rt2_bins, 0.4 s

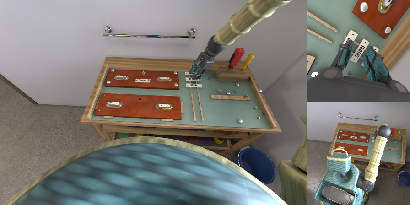R 805 -102 97, 8 21 -97, 88 44 16, 40. Base. Camera 121 15 701, 55 13 -82, 22 -97 0

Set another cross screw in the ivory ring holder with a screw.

0 170 64 123 92 140 154 164 128 128 128
